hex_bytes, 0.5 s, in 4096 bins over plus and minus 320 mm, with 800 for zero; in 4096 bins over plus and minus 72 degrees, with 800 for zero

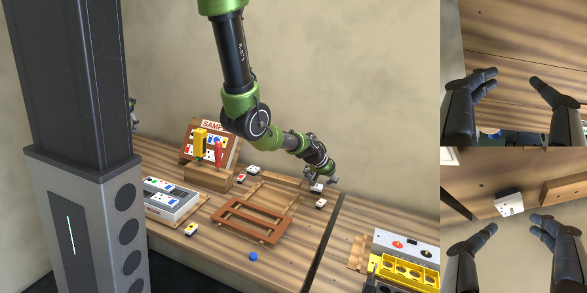R 408 613 1080, 21 77 61, -86 -15 48, 53, tips 0 -36 145, 12 34 147, -12 35 147. L -415 553 1383, 0 100 0, 91 0 -41, 53, tips 0 36 146, 12 -34 146, -12 -35 147. Base. Camera 676, 1 41 91, 100 -3 0

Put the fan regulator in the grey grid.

8717E78938097FE80AB898008498028007BE8048007B7800800800800800800800942800800800800800800800800800800800800
